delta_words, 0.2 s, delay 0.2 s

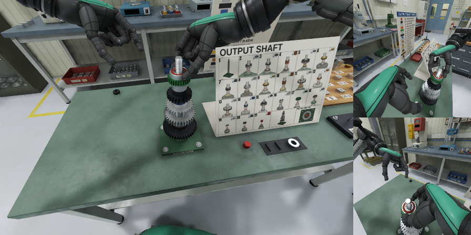R 6 157 286, -56 77 -30, -48 -1 88, 23, tips 18 20 124, 16 70 125, 6 45 63, -10 43 56, -22 42 51. L -123 131 323, 50 79 -37, -59 -1 -81, 47, tips 15 -4 124, 15 -89 125, 7 -44 75, -10 -40 66, -22 -39 59. Base. Camera 432, -2 75 66, 100 3 0

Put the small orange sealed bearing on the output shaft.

R right 0 tipaway 0 open 2t500499500i500502500m500500500r500500500l500500500 L right 0 close 1t500500500i500500500m500500500r500500500l500500500 B500500500
